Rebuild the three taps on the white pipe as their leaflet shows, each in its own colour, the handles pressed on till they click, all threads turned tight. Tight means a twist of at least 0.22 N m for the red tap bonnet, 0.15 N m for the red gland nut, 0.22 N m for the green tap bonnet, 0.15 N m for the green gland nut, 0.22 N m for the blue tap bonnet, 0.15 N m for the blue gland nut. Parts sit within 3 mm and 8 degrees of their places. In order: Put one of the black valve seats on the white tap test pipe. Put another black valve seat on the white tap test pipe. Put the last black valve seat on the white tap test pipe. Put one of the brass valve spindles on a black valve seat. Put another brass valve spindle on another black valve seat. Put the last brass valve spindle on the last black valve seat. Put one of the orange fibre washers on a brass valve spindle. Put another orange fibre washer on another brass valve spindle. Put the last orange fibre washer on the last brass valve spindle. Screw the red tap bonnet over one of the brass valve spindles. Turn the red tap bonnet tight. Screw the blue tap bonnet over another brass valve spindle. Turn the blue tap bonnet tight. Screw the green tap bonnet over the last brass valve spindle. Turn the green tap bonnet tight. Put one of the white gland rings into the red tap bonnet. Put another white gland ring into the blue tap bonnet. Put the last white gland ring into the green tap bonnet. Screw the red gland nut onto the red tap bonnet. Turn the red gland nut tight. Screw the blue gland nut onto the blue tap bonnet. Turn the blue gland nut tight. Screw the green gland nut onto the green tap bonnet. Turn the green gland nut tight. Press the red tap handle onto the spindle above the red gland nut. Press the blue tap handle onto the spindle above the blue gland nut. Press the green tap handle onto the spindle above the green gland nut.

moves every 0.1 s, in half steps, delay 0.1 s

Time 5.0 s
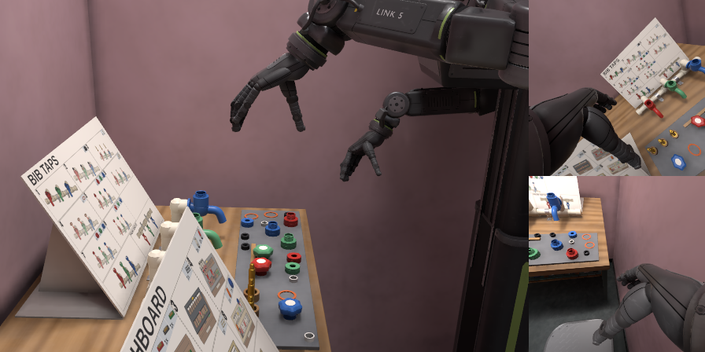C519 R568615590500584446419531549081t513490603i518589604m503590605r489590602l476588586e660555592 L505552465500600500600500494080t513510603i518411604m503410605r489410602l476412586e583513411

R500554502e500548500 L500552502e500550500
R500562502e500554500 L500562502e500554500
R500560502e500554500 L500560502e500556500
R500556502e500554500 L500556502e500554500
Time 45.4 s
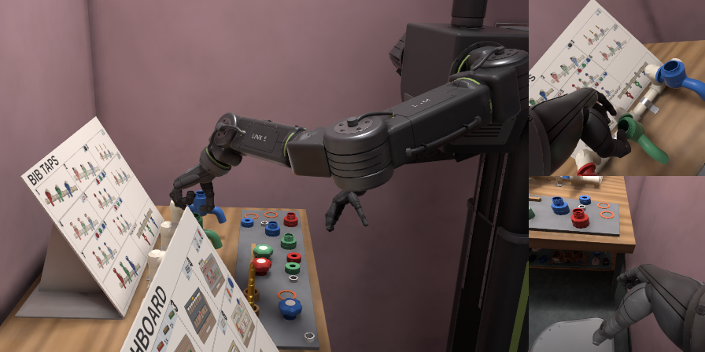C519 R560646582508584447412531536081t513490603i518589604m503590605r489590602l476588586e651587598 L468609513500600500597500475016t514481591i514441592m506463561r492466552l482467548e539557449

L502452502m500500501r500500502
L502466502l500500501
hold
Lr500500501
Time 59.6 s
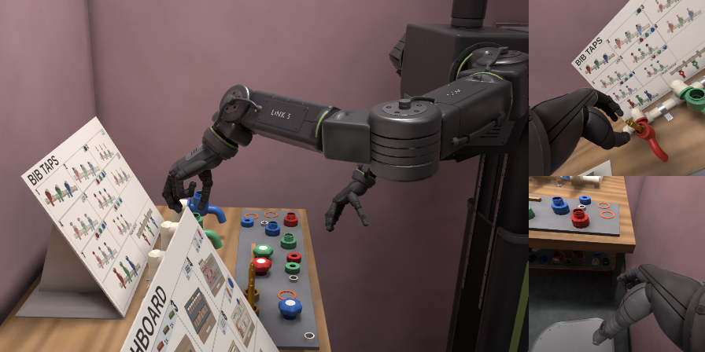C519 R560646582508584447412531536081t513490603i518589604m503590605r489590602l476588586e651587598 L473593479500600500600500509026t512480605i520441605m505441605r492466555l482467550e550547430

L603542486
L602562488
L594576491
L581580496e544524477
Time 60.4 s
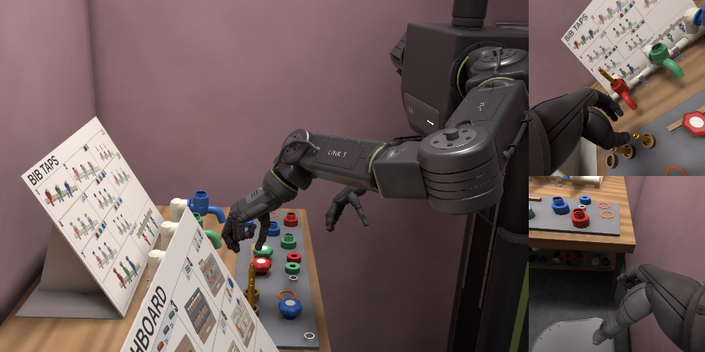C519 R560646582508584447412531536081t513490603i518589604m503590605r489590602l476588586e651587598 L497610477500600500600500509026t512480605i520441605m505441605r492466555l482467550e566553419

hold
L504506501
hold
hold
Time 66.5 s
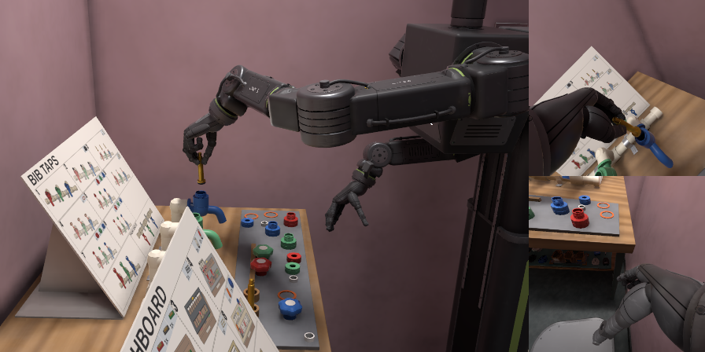C519 R560647582508584447412531536081t513490603i518589604m503590605r489590602l476588586e651587598 L469592545498600506599503484003t512469604i519451606m505455605r491464547l482465543e529548472

L502498498500500502500
hold
hold
hold
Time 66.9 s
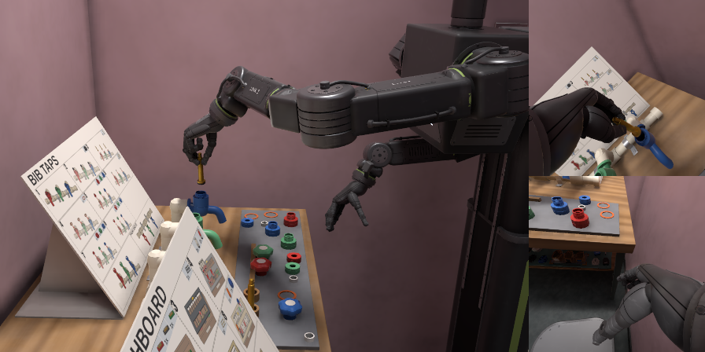C519 R560646582508584447412531536081t513490603i518589604m503590605r489590602l476588586e651587598 L469592545498600506599503484003t512469604i519451606m505455605r491464547l482465543e529548471

L502506500496500503500e499496504
L502516500495500503500e498496509
L502530502495500503500e498506513
L502540500495500503500
L502540500
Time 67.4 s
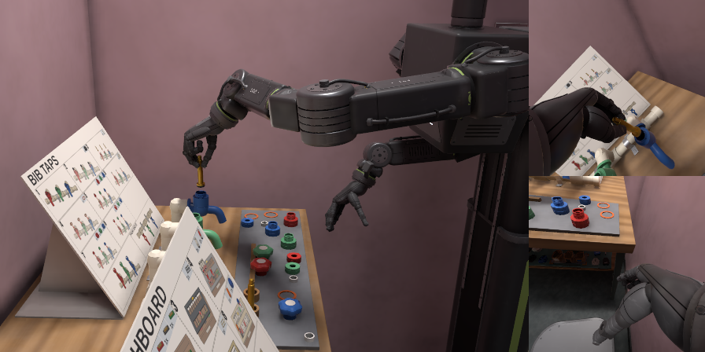C519 R560646582508584447412531536081t513490603i518589604m503590605r489590602l476588586e651587598 L469595545496600504599504483003t512469604i519451606m505455605r491464547l482465543e529548472

L502534498
L504526499
L504518499
hold
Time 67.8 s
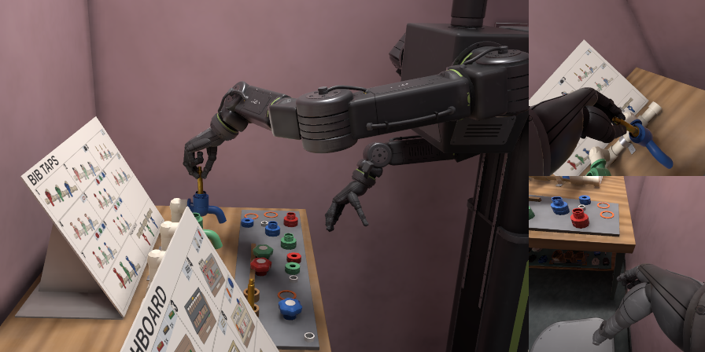C519 R560647582508584447412531536081t513490603i518589604m503590605r489590602l476588586e651587598 L469601545496600502598505483003t512469604i519451606m505455605r491464547l482465543e530551473

L502504500
Lt501489496i499510496m499500500
hold
hold
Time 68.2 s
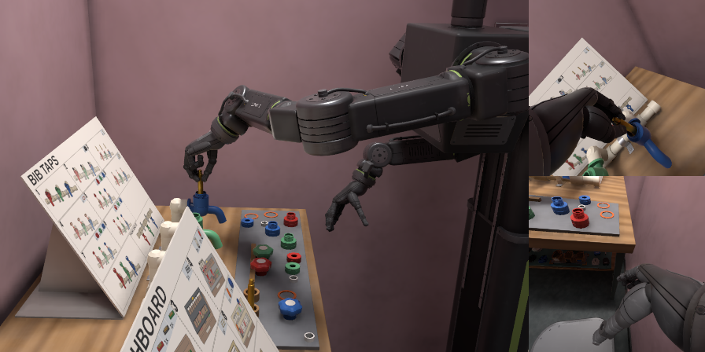C519 R560647582508584447412531536081t513490603i518589604m503590605r489590602l476588586e651587598 L469602545495600502598505483003t512469604i520451605m505455605r491464547l482465543e530552473

Lt502492498i498507498m500501500
L502498500500498500500t501498500i499502500m500501500
Lt501501500i500499500m501500500
L502498500500500500500t501501500i500499500m500499500
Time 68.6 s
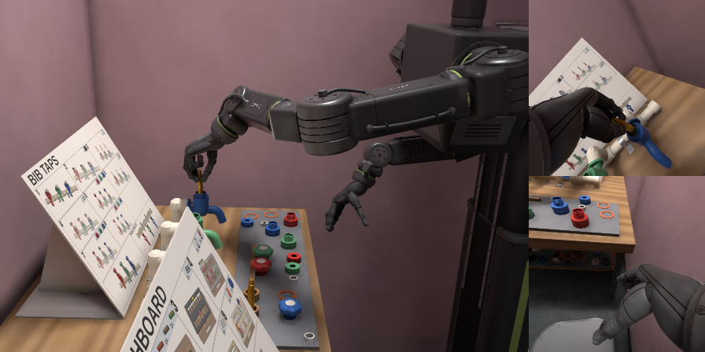C519 R560646582508584447412531536081t513490603i518589604m503590605r489590602l476588586e651587598 L469602545495600502599505484003t511469604i520451606m505455605r491464547l482465543e530552473

Lt500502500i500498500m500498500
L502496498t500502500i499498500m500497500
L502490498499500496500t500506500i500494500m500492500r500501501l500501501
L502478500497500495500t501507500m500491500r500500503
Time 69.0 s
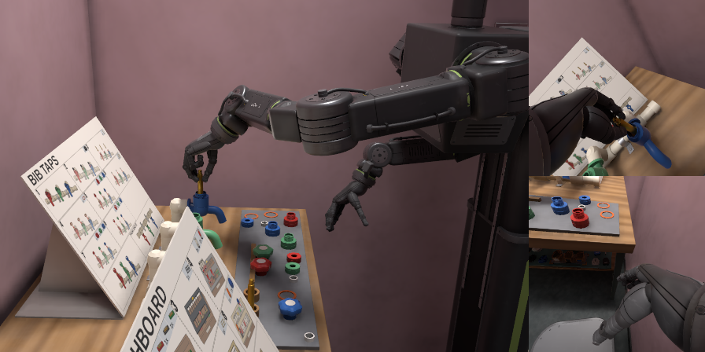C519 R560647582508584447412531536081t513490603i518589604m503590605r489590602l476588586e651587598 L469602545496600502599505484008t511471605i520449606m505453605r491464547l482465543e530552473

L502466500496500493500i500496500r500501504l500502504
L502456500497500495500t501503500
L502458500497500496500r500502504l501501505
L502466500r500501504
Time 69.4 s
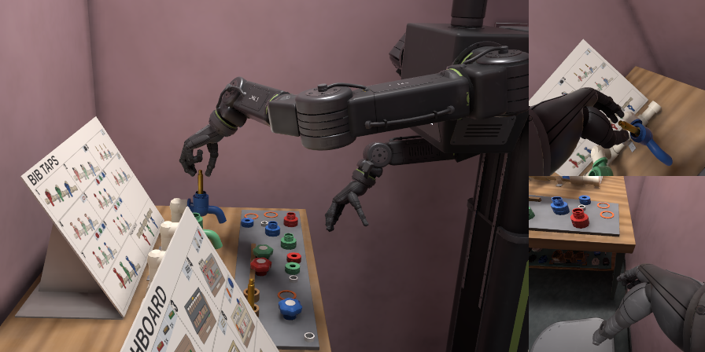C519 R560647582508584447412531536081t513490603i518589604m503590605r489590602l476588586e651587598 L469598545499600501599501484021t512478605i520444606m505444605r491465551l481467546e529549474

L502478500r500501503l501500503
Lm501499500
Lr500500501
hold
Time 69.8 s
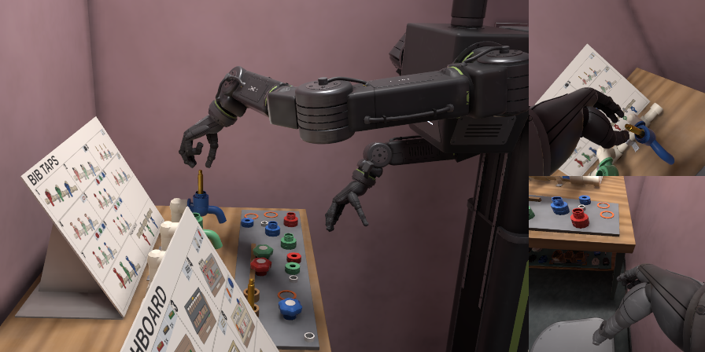C519 R560647582508584447412531536081t513490603i518589604m503590605r489590602l476588586e651587598 L469594545500600500599500484021t512478605i520444606m505444605r491466555l482467549e529547474

hold
L505498483500502500500t500502500i500498500m500498500
L507496464500504500500
L513500432500508500500e511496433
L520506404500510500500e522496404
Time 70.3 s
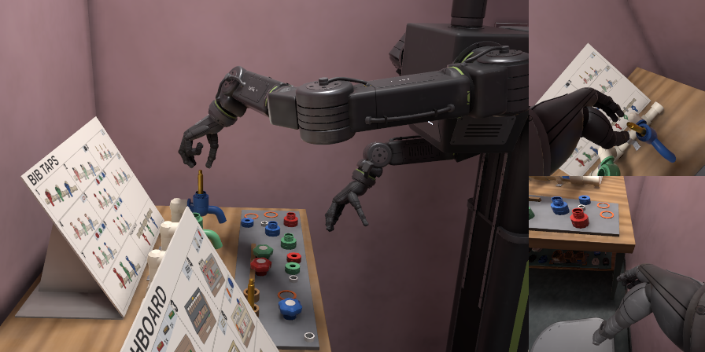C519 R560647582508584446412531536081t513490603i518589604m503590605r489590602l476588586e651587598 L470594543500600500598500483024t512479605i520442606m506442605r491466555l482467550e529547472

L528512382500512500500
L531514371500514498500
L537518366500514498500
L539520366500516498500
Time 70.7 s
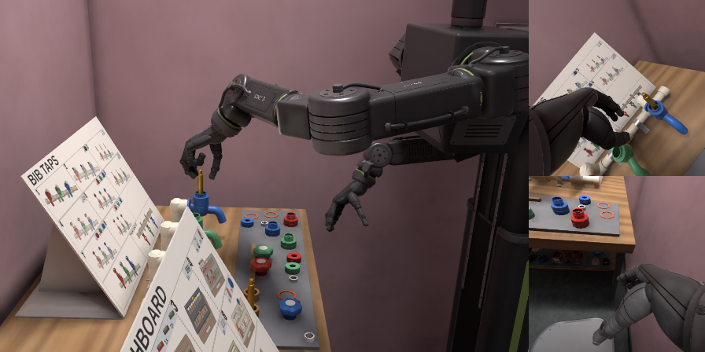C519 R560646582508584446412531536081t513490603i518589604m503590605r489590602l476588586e651587598 L473595527499600500597501477026t512480605i520442606m506441605r491466555l482467550e534547455

L543522369500516500500e573502386
L546524371500516500500e579496393
L550528372500516498500
L552530371500516498500
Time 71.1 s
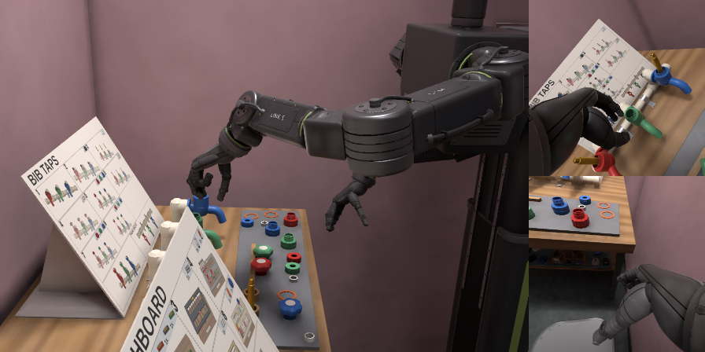C519 R560646582508584447412531536081t513490603i518589604m503590605r489590602l476588586e651587598 L479599505499600500595501468026t512480605i520442606m506441605r491466555l482467550e545548436

L554532373500516498500
L557534376500514500500
L558538382500514500500
L557540389500514500500
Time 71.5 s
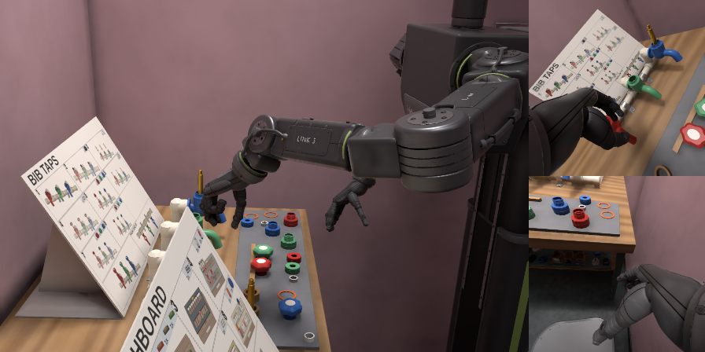C519 R560646582508584447412531536081t513490603i518589604m503590605r489590602l476588586e651587598 L488604485500600500592500460026t512480605i520442606m506441605r491466555l482467550e560548422

L552542402500512498500
L545540420500510498500
L533534442500508498500
L523526463500506500500
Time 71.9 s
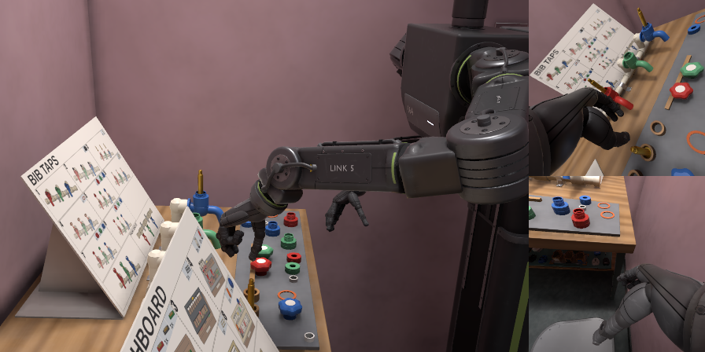C519 R560646582508584447412531536081t513490603i518589604m503590605r489590602l476588586e651587598 L496611468500600500589500453026t512480605i520442606m506441605r491466555l482467550e574547414

L514516479
hold
hold
hold
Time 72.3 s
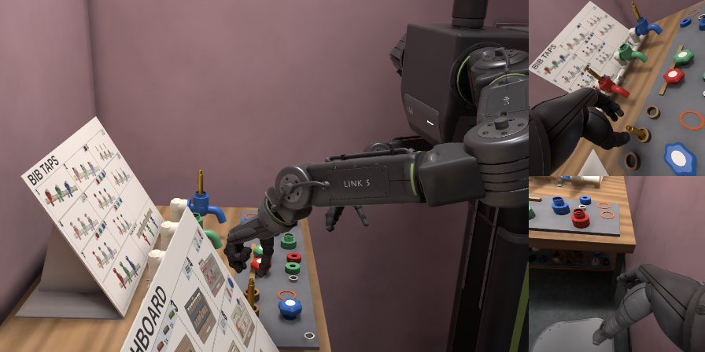C519 R560646582508584447412531536081t513490603i518589604m503590605r489590602l476588586e651587598 L499614463500600500587500451026t512480605i520442606m506441605r491466555l482467550e578547412

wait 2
L501498504
hold
L501498504e494492501
L501498504e494492501
Le496494501
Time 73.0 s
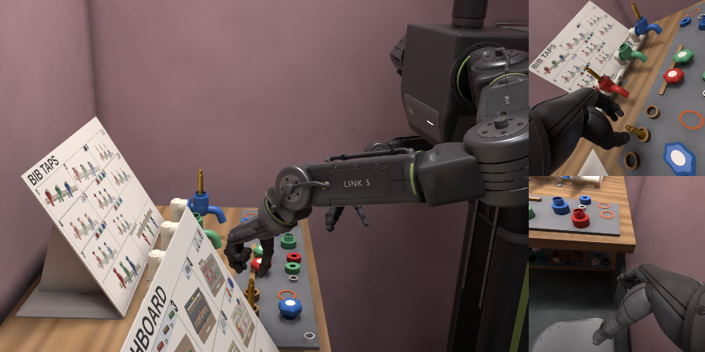C519 R560646582508584447412531536081t513490603i518589604m503590605r489590602l476588586e651587598 L499615463500600500587500451026t512480605i520442606m506441605r491466555l482467550e578547412

hold
hold
L500512502
L500524502
L502538502
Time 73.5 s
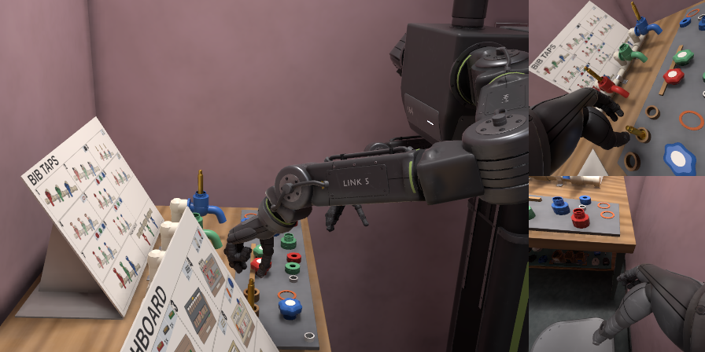C519 R560646582508584447412531536081t513490603i518589604m503590605r489590602l476588586e651587598 L499615463500600500587500451026t512480605i520442606m506441605r491466555l482467550e578547412

L502542500
L502538500
L500528502
L502516502
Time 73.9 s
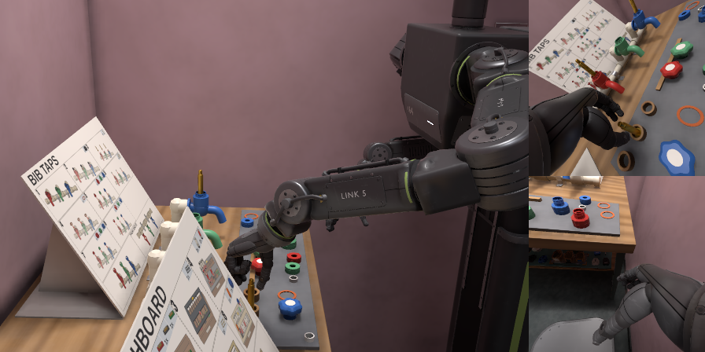C519 R560646582508584447412531536081t513490603i518589604m503590605r489590602l476588586e651587598 L499621463500600500587500451026t512480605i520442606m506441605r491466555l482467550e577549413

L502508502
hold
Lt501496500i500505500m500503500
Lt501494500i500507500m500505500
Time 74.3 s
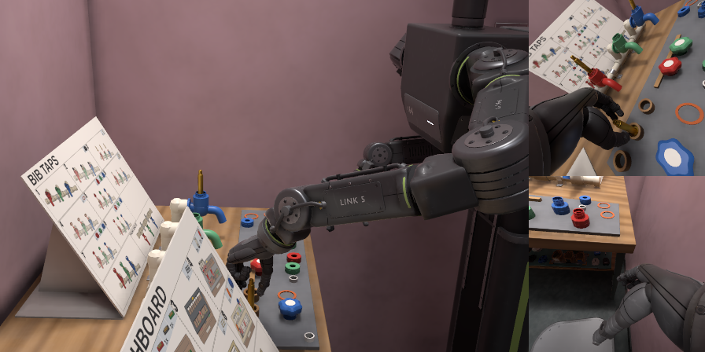C519 R560646582508584447412531536081t513490603i518589604m503590605r489590602l476588586e651587598 L499624463500600500587500451026t512480605i520442606m506441605r491466555l482467550e576550413

Li500507499m500505500
Lt500495500i500507499m500505500
Lt500496500i500507500m500505500
Lt500496500i500505500m500505500
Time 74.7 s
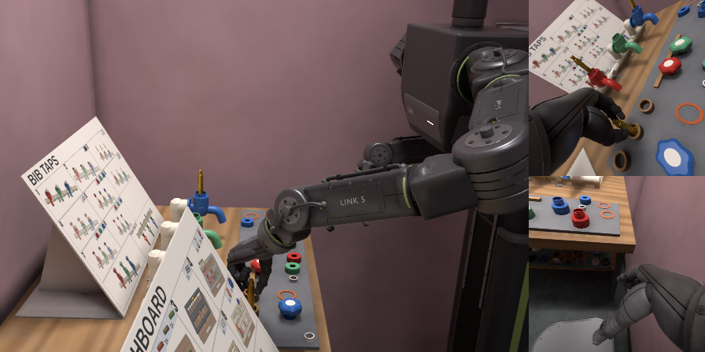C519 R560646582508584447412531536081t513490603i518589604m503590605r489590602l476588586e651587598 L499624463500600500587500451013t513474605i520449605m506447605r491466555l482467550e576550413

Lt500495500i500505500m500505500
Lt500500499i499502500m500505500
Lt500501500m500506500
Lt500495499i499503499m499501499
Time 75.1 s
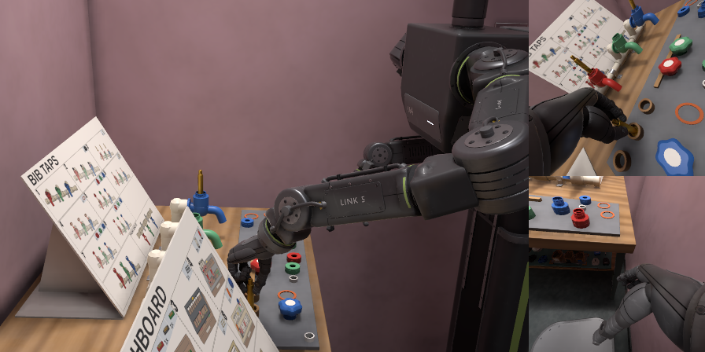C519 R560646582508584447412531536081t513490603i518589604m503590605r489590602l476588586e651587598 L499624463500600500587500451006t513472605i521454606m506452606r491466555l482467550e576550413

Lt501488497i499505498m499501498r500500499l500500499
Lt501486496m499501498r500500497l500500498
L500496502t501489497i499505498m500503498
L500488502i499506498m500505498l501500498
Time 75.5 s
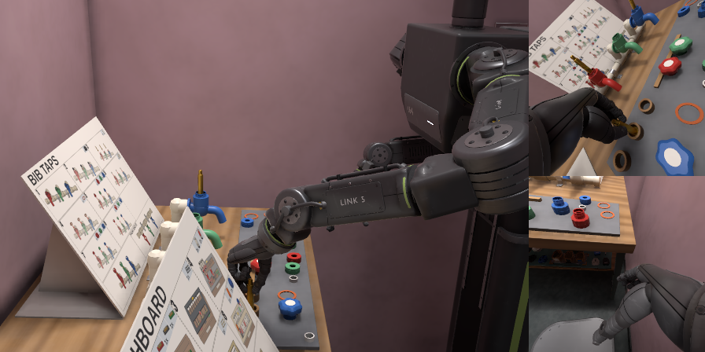C519 R560646582508584447412531536081t513490603i518589604m503590605r489590602l476588586e651587598 L499624463500600500587500451004t512470604i520454606m505452605r491466554l482467549e576550413

L500476502r500500498l501499498
L500464502r500500498
L502458502
L502460502t502490497i498506498r500500498l500500498
